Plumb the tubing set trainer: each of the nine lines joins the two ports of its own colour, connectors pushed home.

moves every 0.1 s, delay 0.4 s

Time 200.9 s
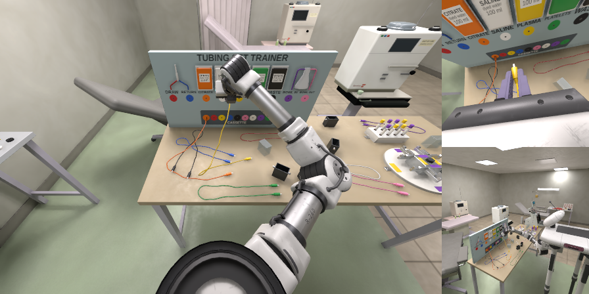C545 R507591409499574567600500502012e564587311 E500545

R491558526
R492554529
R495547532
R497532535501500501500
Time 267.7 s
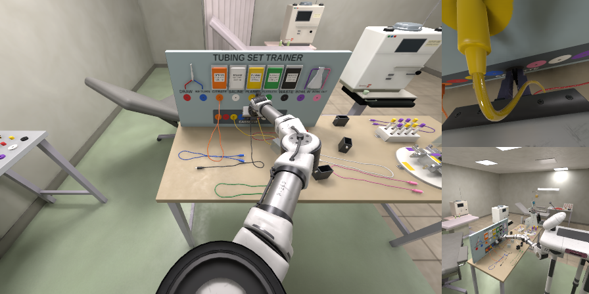C545 R541640450500576565600501500012e550579324 E500545

hold
hold
R500499500501500500521
hold
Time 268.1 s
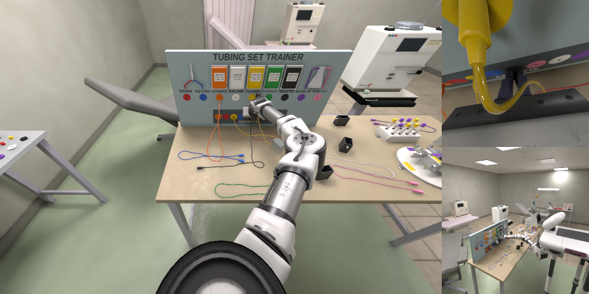C545 R541640449500574567600500500012e552577322 E500545

hold
hold
hold
hold
R500495494
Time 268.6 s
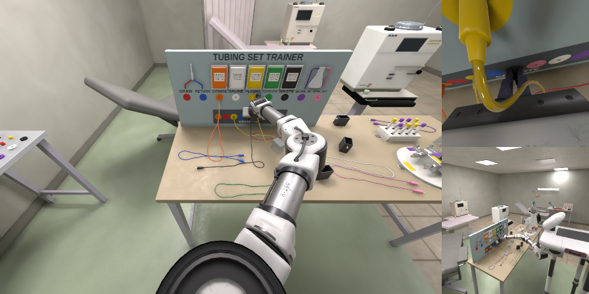C545 R541640449500574568600500500017e552577322 E500545

R500485485
R501476470
R501474455
R501477444499500500500
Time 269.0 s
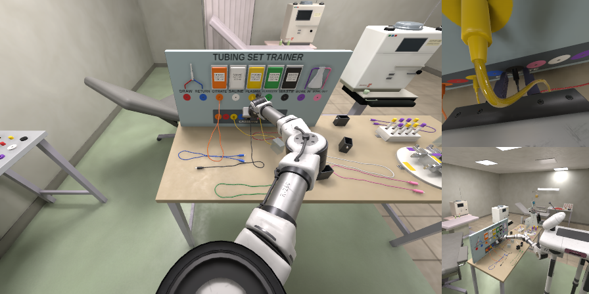C545 R541640449500573568600500500033e552577321 E500545

R500481439e529459454
R498484437e524462454
R495488436498501500500e526480452
R492491437496507501500e522491458
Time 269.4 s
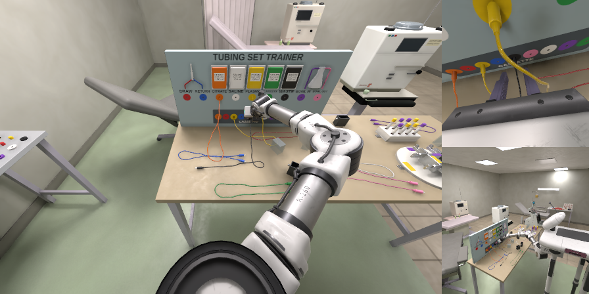C545 R541629433500573568600500499033e564563308 E500545

R490495441493516503500e516500470
R487498447491524504500e506498486
R484502452490529504500e502505500
R483504457491532502500e495502512
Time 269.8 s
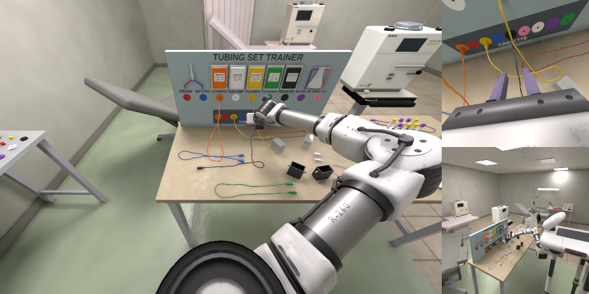C545 R540624411501574567600500498033e572554294 E500545

R481505459493533501500
R479506461495533499500
R476509463497533498500
R474514471499533496500
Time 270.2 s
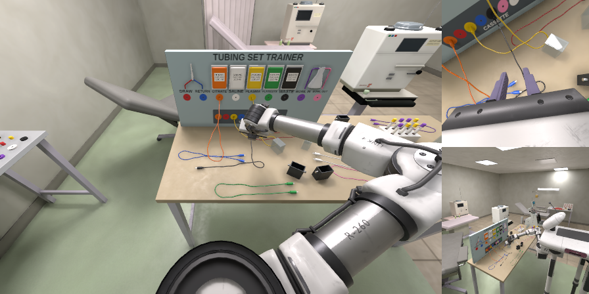C545 R533623388521582553591503460033e576554287 E500545

R474521483500533495500
R478526499502533493500
R486527516504532492500e453518553
R493526529505527492500e454518545
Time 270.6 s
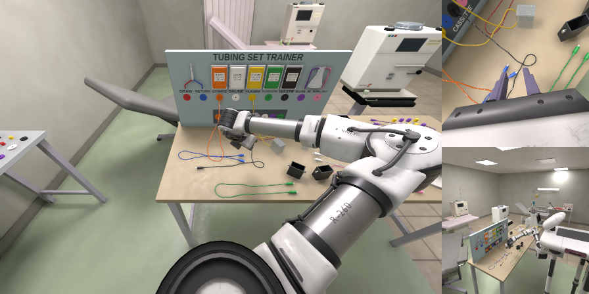C545 R526626375540584538569500427033e570552295 E500545

R497523537504519493500e461522535
R499521535503511496500
R500516528502505498500
R501510518
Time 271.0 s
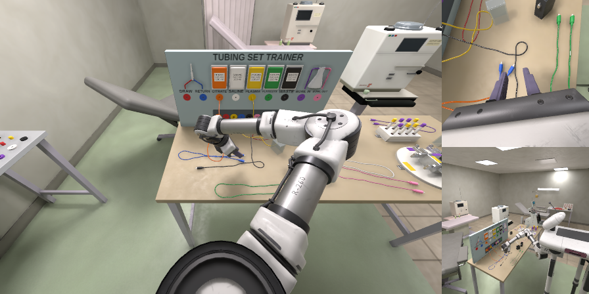C545 R518636376560578518530498405033e555557315 E500545

R500504508
hold
R500500500
hold
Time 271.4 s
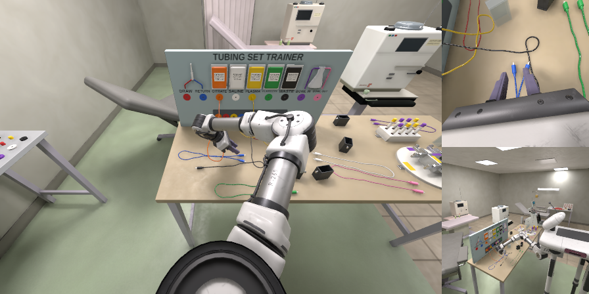C545 R518644389567574511516500401033e542565326 E500545

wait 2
R507508502500501501500
R514516503499503501500
R518524503499504501500
R515526503500504500500
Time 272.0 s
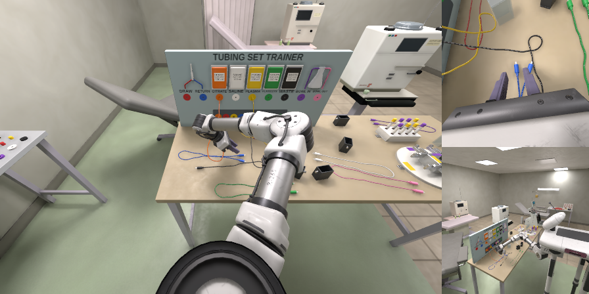C545 R518645390567574511516500401033e542566327 E500545

R509524501
R503518501
R500510500
hold
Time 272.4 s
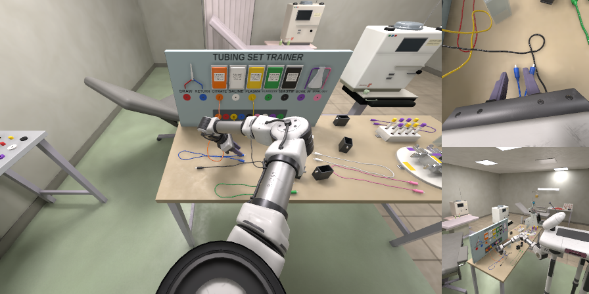C545 R524653391566574508512500401033e543571327 E500545

hold
hold
hold
hold
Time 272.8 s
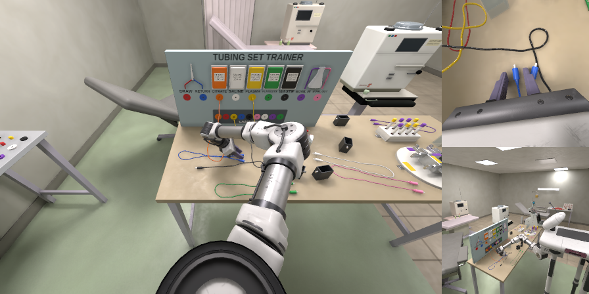C545 R525657391567574508511500401032e542574328 E500545

R500502500500500501468
hold
R500501500
R500501500
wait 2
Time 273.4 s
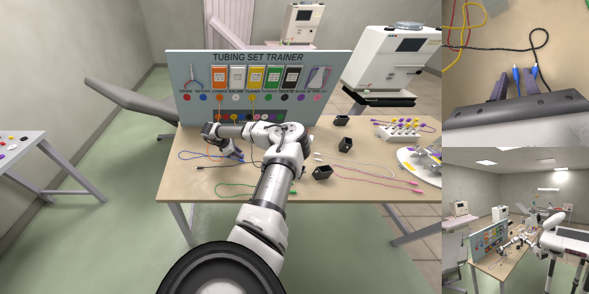C545 R525657391566574507511500401028e543574328 E500545

hold
hold
hold
hold
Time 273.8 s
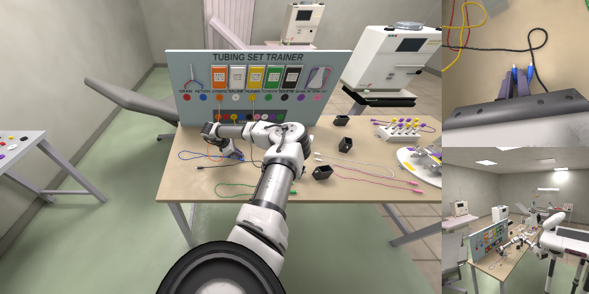C545 R525657391566574507511500401011e543574328 E500545

hold
R500486500
R500470500500499501500
R500452501498493503500
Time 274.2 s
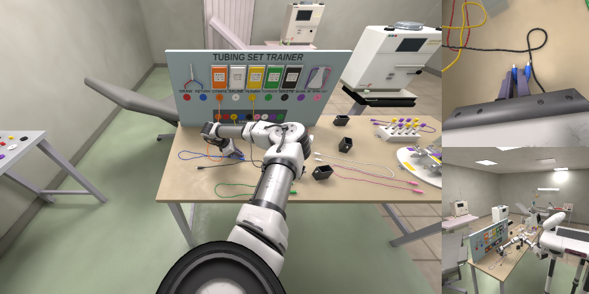C545 R525657391566574507511500401010e543574328 E500545

R499445501496485506500
R499442502495477508500
R500444501495472508500
R506449501496469508500
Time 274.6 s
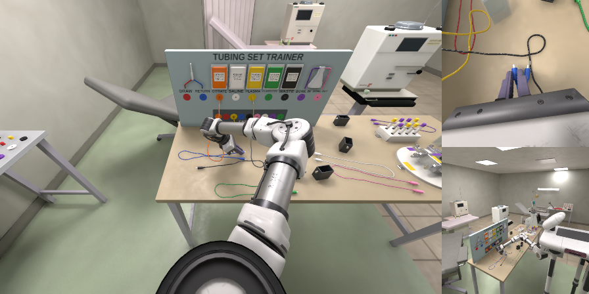C545 R525650391566575508513500401010e544571326 E500545

R512459503497468507500e538491461
R517488516499468505500e535516471
R516518532501468504500e525528484
R510533546503468502500e513530496
